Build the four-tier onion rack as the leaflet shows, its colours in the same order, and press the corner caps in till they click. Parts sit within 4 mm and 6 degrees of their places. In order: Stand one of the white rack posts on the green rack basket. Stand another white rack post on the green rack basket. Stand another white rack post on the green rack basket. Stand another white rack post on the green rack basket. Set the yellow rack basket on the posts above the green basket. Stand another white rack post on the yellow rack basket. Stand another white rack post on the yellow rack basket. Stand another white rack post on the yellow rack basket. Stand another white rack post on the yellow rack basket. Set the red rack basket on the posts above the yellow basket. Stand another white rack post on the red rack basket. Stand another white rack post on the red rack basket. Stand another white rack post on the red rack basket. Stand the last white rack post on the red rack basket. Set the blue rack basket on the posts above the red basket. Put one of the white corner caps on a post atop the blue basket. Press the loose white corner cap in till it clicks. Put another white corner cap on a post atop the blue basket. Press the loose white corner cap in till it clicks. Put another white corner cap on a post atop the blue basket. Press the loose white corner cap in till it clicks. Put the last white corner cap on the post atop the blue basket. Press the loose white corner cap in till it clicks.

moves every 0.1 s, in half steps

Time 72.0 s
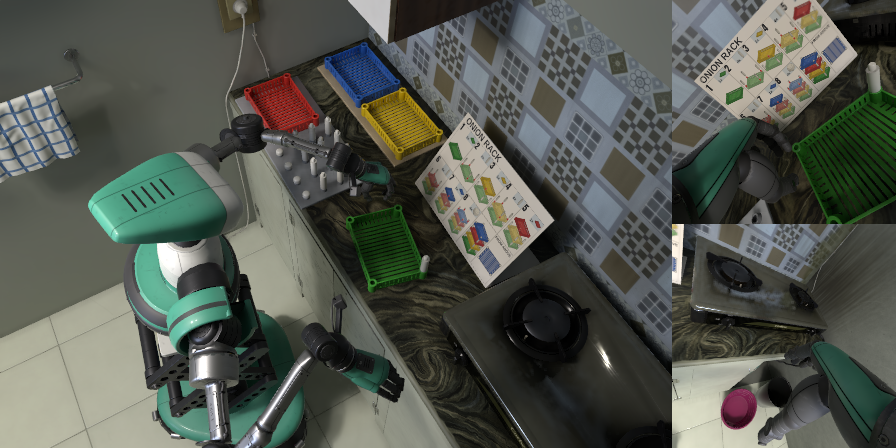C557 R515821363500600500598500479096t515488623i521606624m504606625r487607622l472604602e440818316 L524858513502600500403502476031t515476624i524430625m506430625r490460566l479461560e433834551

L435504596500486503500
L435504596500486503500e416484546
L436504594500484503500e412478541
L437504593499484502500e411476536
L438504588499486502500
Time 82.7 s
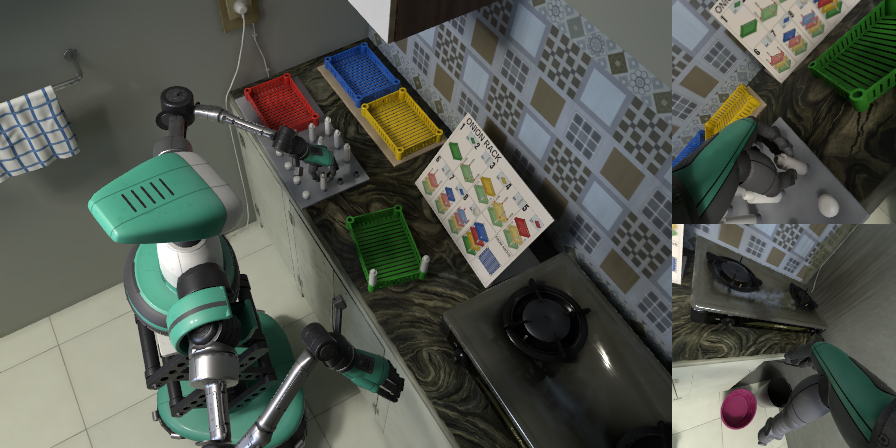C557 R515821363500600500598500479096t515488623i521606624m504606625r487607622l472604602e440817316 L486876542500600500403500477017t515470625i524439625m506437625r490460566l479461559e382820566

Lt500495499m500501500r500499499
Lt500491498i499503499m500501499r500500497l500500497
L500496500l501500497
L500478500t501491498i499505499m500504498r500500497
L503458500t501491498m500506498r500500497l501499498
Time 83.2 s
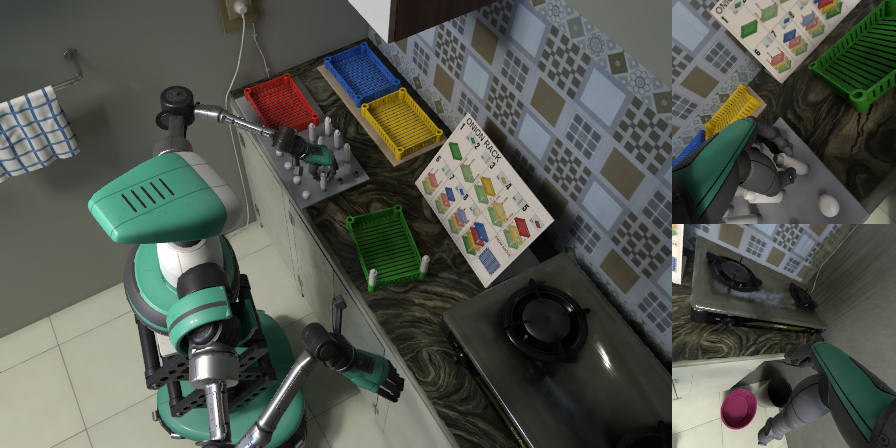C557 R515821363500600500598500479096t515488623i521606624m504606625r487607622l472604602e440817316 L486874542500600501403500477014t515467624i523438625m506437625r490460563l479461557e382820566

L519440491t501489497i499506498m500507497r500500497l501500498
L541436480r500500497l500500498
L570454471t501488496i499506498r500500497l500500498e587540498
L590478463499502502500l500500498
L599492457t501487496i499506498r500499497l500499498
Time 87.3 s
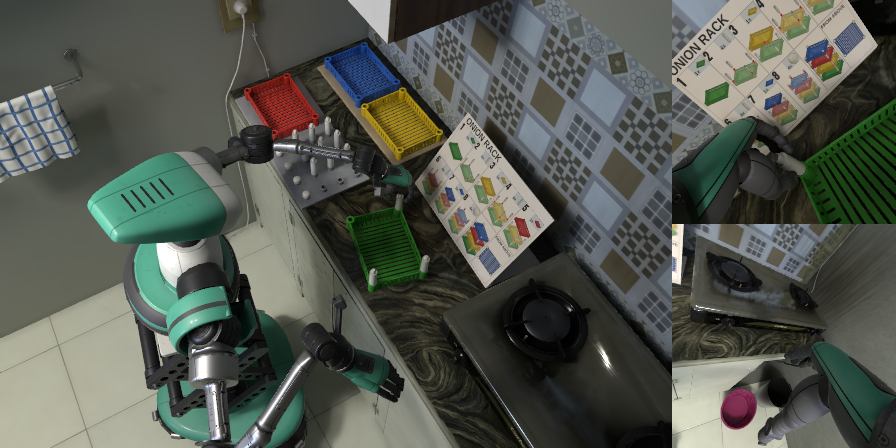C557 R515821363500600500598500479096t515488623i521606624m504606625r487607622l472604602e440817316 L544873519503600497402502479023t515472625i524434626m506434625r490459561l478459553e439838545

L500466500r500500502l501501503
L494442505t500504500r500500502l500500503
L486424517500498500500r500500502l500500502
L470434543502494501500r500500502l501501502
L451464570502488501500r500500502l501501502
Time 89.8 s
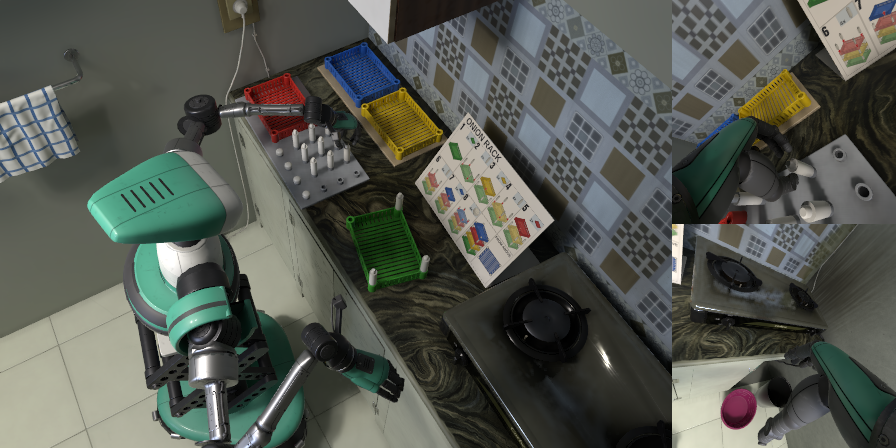C557 R515821363500600500598500479096t515488623i521606624m504606625r487607622l472604602e440817316 L505870570500600501413500450027t515474624i523432626m507431625r490459565l479461559e399829565

L500540500t500496500i500505500m500510500
L500524500i500504500m500504500l500500501
L500510500t500497500i500506500m500505500
Lt500499500m500501500
Lt500495499i500502499m500503499r500500499l501500499
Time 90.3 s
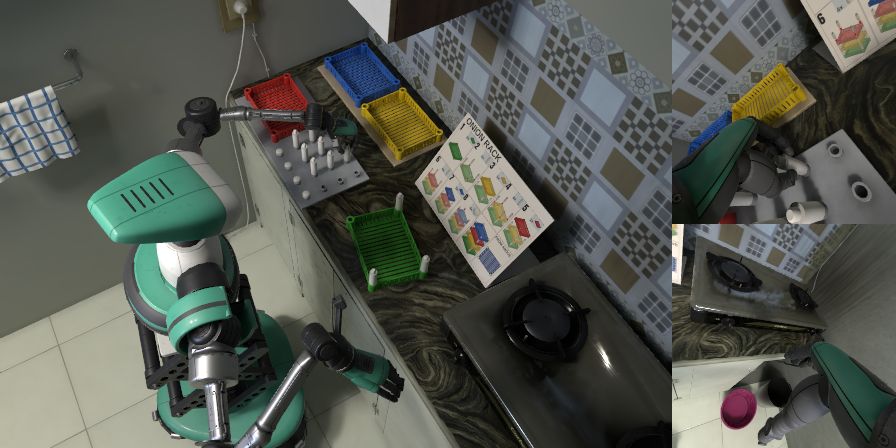C557 R515821363500600500598500479096t515488623i521606624m504606625r487607622l472604602e440817316 L505876570500600501413500450016t515470624i524439626m507439625r490459566l478461560e398830564

Lt501488497i499503498m499506498r500500497l501500497
Lt502483494i499505497m499508496
L499488502t501485495i499506498r500500497
L500468500t501485495i499508498m500509497r500500497l501500498
L501448488498502499500m500509497l501500498
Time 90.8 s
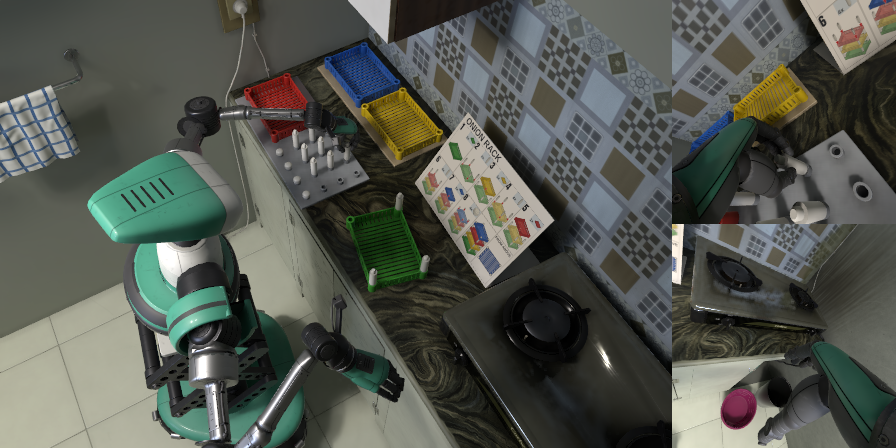C557 R515821363500600500598500479096t515488623i521606624m504606625r487607622l472604602e440817316 L505873571500600501413500450013t516467624i524439625m506439625r490459563l479461557e398829565

L500434468500504500500r500500497l500500498
L500442441500508500500r500500497l500500498
L499466414500512500500
L501488398499516502500r500499497l500499498
L501496394499516502500e525508496
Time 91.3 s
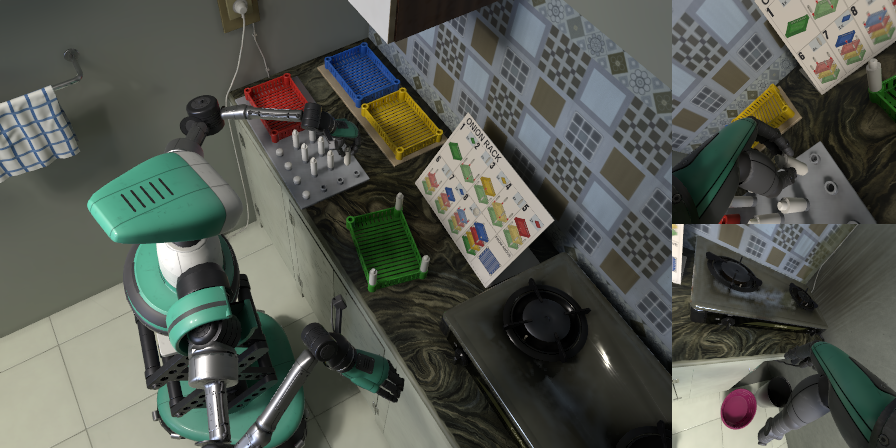C557 R515821363500600500598500479096t515488623i521606624m504606625r487607622l472604602e440817316 L505862553500600500409500458013t516468624i524440625m506440625r490460559l479460553e401829564

L501498394500518500500e529508493
L503498395500518500500r500499498l500499498e533512491
L501498394500516500500
L501498394499516502500
L501498398499516502500r500499499
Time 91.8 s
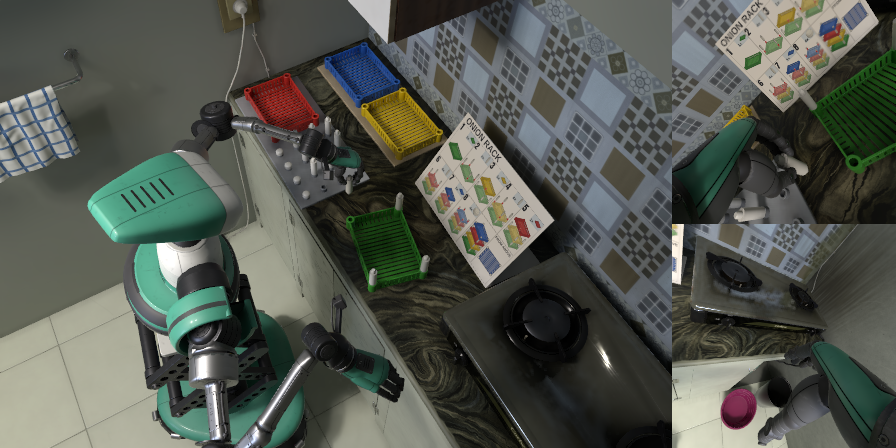C557 R515821363500600500598500479096t515488623i521606624m504606625r487607622l472604602e440817316 L506862525500600501404500472013t516468624i524440625m506440625r490458556l478459551e411832562

L500498402500516500500
L501506422500514500500
L502520452
L501524478
hold
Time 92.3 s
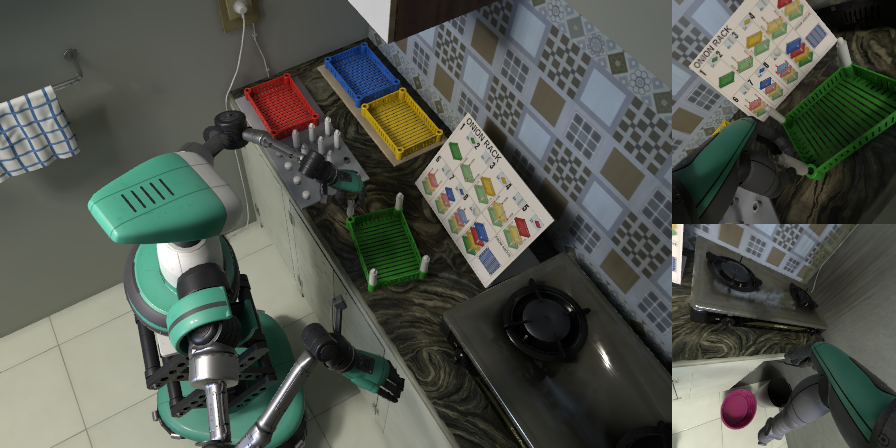C557 R515821363500600500598500479096t515488623i521606624m504606625r487607622l472604602e440817316 L507865508500600501402500481013t516468624i524440625m506440625r490457556l478459551e419837558

hold
hold
hold
L500510500501500496500
L500520500502500494500
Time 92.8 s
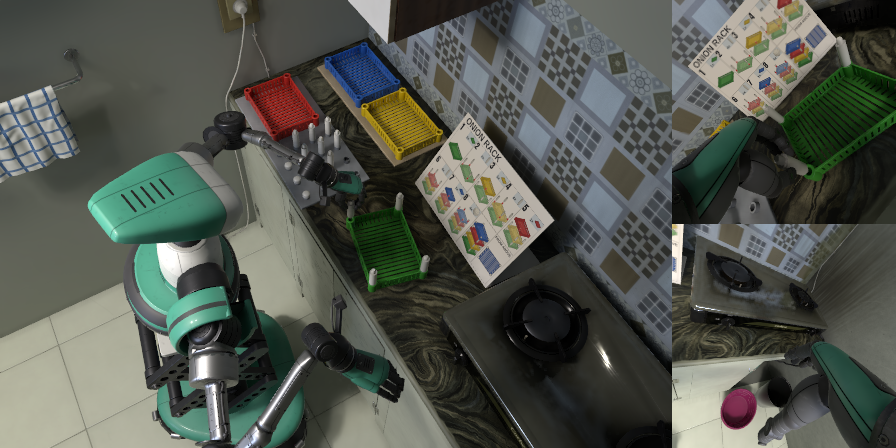C557 R515821363500600500598500479096t515488623i521606624m504606625r487607622l472604602e440817316 L507867508501600501402502481013t516468624i524440625m506440625r490457556l478459551e419837558

L499520502t500486496m500509496
L500516500501500498500
L500516500
L500514500
L500512500
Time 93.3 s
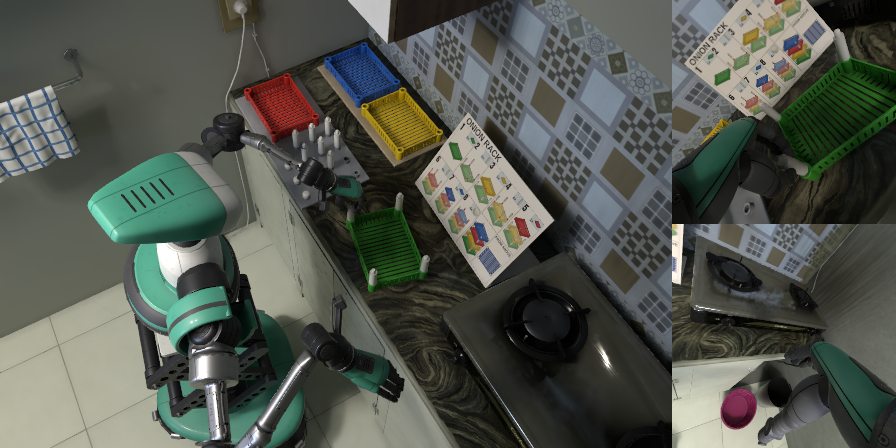C557 R515821363500600500598500479096t515488623i521606624m504606625r487607622l472604602e440817316 L507871508503600502402503481013t515468624i524440625m507440625r490457556l478459551e417839558

L500512500
L500508500
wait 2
Lt500492498i499503499m499505498
Lt500501500i500501500m500501500
Li500499500m500499500
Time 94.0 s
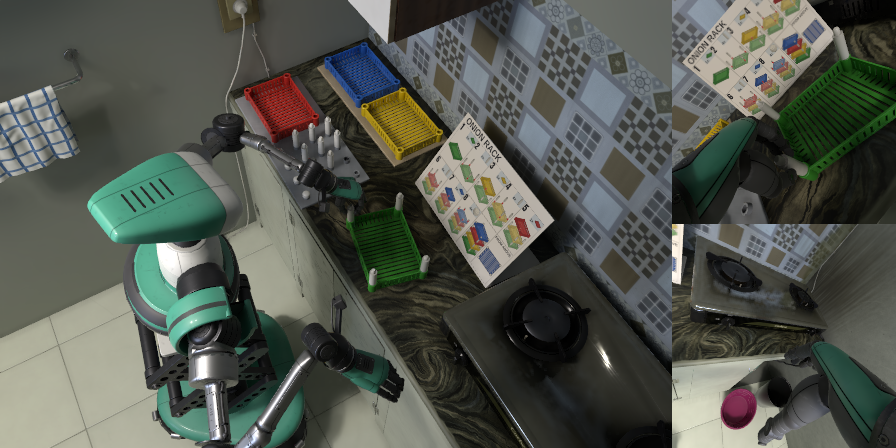C557 R515821363500600500598500479096t515488623i521606624m504606625r487607622l472604602e440817316 L507872508503600501402503481015t515470624i524440625m507440625r490457556l478459551e417840557

Lt500501500i500498500m500498500
Lt500501500i500497500m500497500
Lt500502500i500497500m500497500
Lt500503500
Lt500501500i500498500m500497500r500501502l500501501
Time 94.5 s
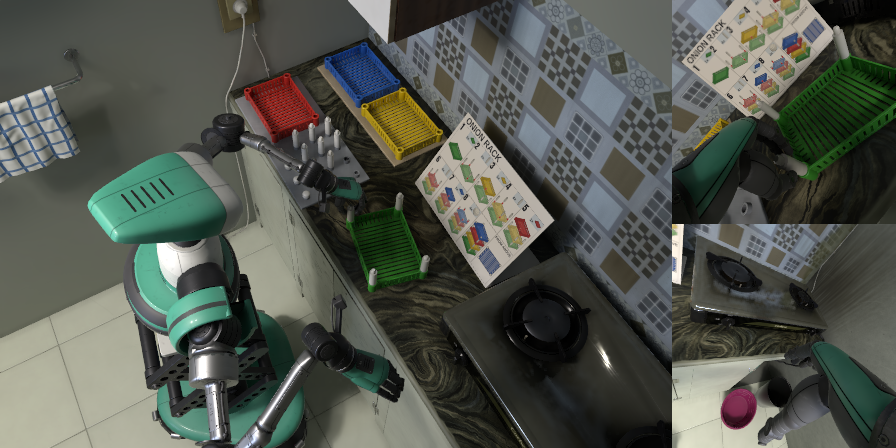C557 R515821363500600500598500479096t515488623i521606624m504606625r487607622l472604602e440817316 L507872508503600501402503481021t515472624i524437625m507436625r490457556l478459551e417840557

L500488500t500504500i500495500m500495500r500502506l501503503
L500470500t500503500i500495500r500501505l501502505
L501446506r500501503e508476506
L505426518r500500502e511466508
L512434542500496500500i500499500r500500502l500499503
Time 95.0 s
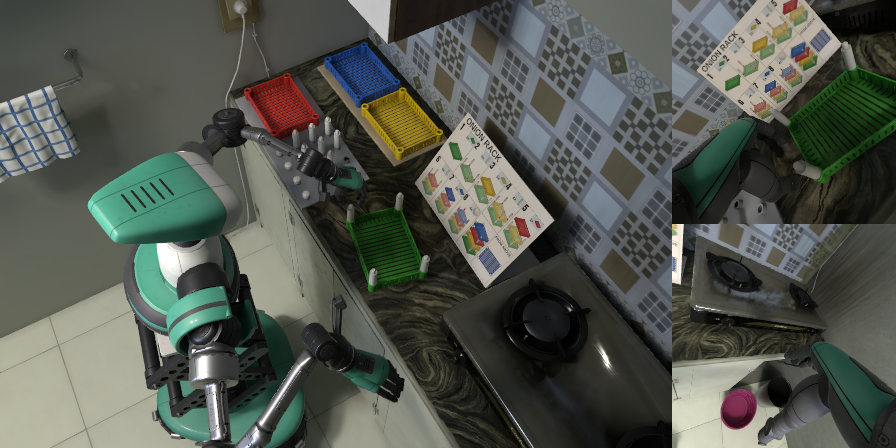C557 R515821363500600500598500479096t515488623i521606624m504606625r487607622l472604602e440817316 L508860511503600502402503481029t515475624i524431625m507431625r490459562l479461556e418835559

L524466573499492502500r500500502l500500504
L531494595499490502500r500500502l500500503
L534508602500490500500r500500502
L532514601500490500500r500500502
L532516601500490500500
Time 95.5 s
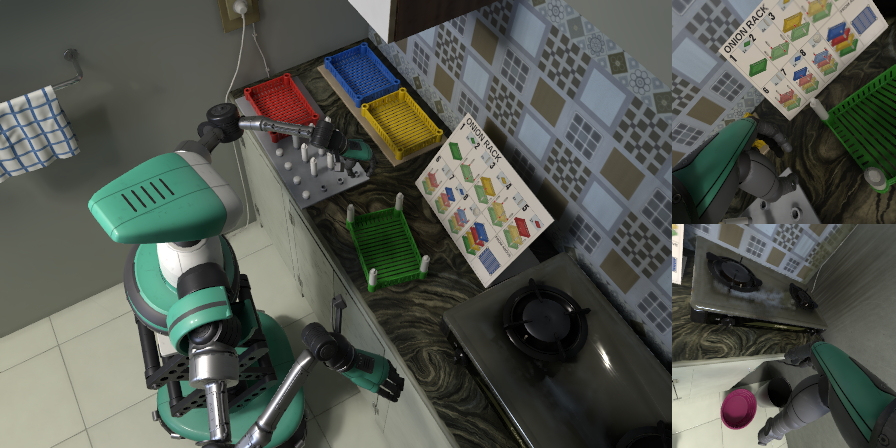C557 R515821363500600500598500479096t515488623i521606624m504606625r487607622l472604602e440818316 L515860536501600501404502472030t515476624i524431625m507431625r490459565l479461559e415832561

L532516601500490500500r500500502
L533516599500490500500
L533518599500490500500
L535518600500490500500e515494496
L535516600500488500500
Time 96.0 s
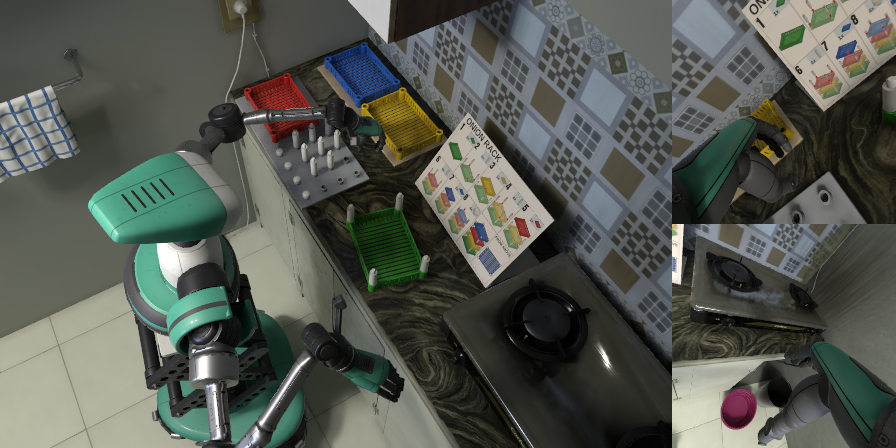C557 R515821363500600500598500479096t515488623i521606624m504606625r487607622l472604602e440818316 L524865563500600500407500463030t515476624i524431625m507431625r490459566l479461559e416832560

L533514599501488498500
L533516599501490498500
L533516599500490500500
L533516596500490500500
L533514592503490500500
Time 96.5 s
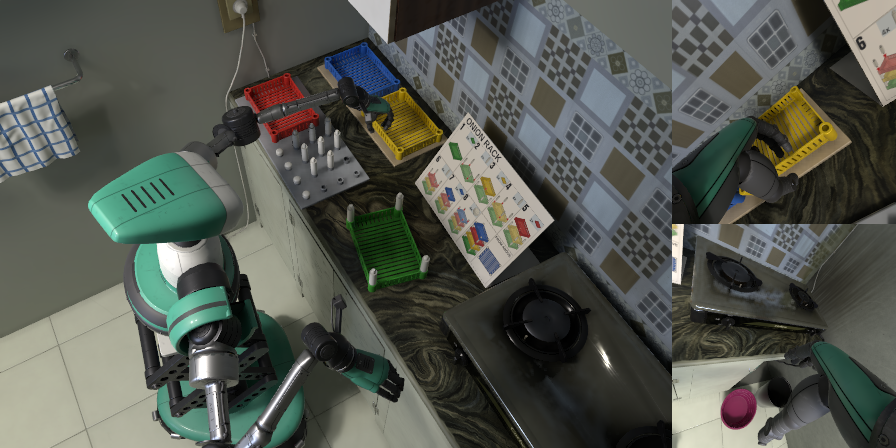C557 R515821363500600500598500479096t515488623i521606624m504606625r487607622l472604602e440818316 L531869589500600499411500454030t515476624i524431625m507431625r490459566l479461559e427831556

L527518573503492500500
L516524543
L508522520
hold
hold
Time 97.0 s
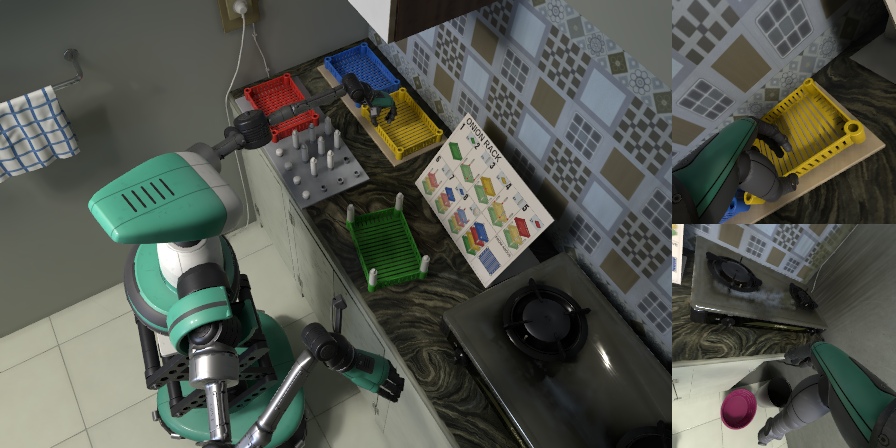C557 R515821363500600500598500479096t515488623i521606624m504606625r487607622l472604602e440818316 L534873598500600500412500452030t515476624i524431625m507431625r490459566l479461559e437828550

hold
hold
L499516502t500498500i500501500m500501500
L498532506t501490498i499504499m499505498r500500498l500500499
L498546503t500497500i500501500m500502500r500500499l501500500
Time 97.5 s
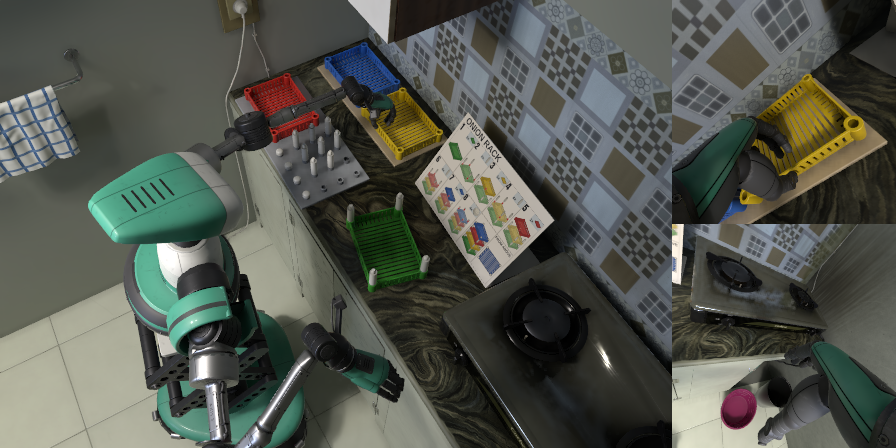C557 R515821363500600500598500479096t515488623i521606624m504606625r487607622l472604602e440818316 L534878599500600500412500452022t515471624i524433625m506434624r490459566l478461559e437829550

L499548502t501490498i499505499m500505499r500500497l500500498
L500544500t500501501i500502501m500501501r500500501l500500501
L501532498t500496499i500502500m500502499r499500500l500500501
L500518500t499504502i501499501m500500501r500500502
L500506500t500498500i500502500m500502500
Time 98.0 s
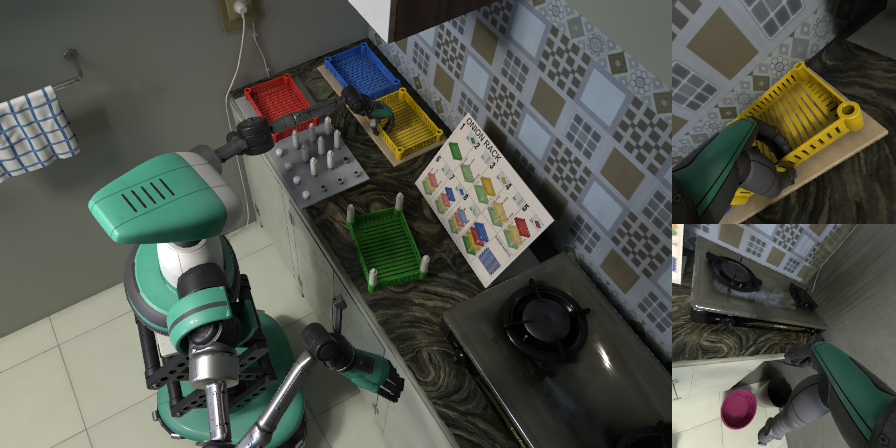C557 R515821363500600500598500479096t515488623i521606624m504606625r487607622l472604602e440818316 L534887599500600500412500452018t515469624i524435625m506436625r490459566l479461559e438832548

Lt501490497i499506498m500506498r500500498l500500498
Lt500498500i500502500m500502500r500501500l501500500
Lt499499501i500503501m500503501l500500501
Lt499507502i501501501m500502502r500500501l500500501
Li500505500m500504501
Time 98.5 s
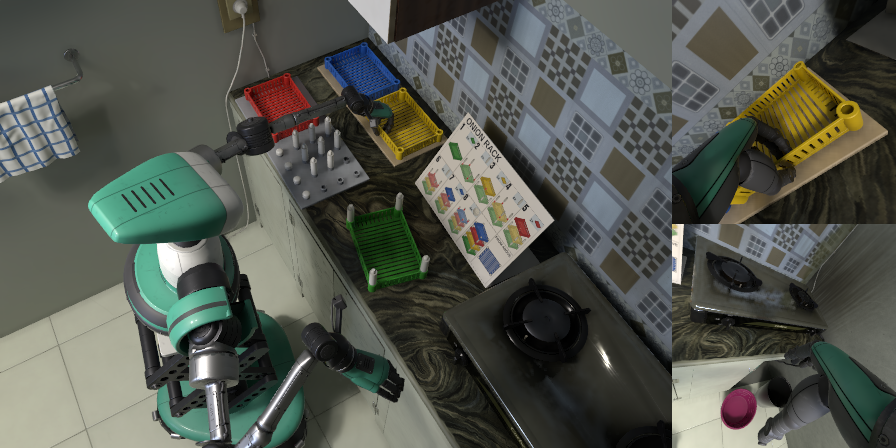C557 R515821363500600500598500479096t515488623i521606624m504606625r487607622l472604602e440818316 L534887598500600500412500452012t515467624i524440626m506441626r490460566l479461560e438833548

Li500506500m500505500
Li500505500m500506500
Li500505500m500506500
Lt500498500m500501500
Lt501491498i499503499m500502498
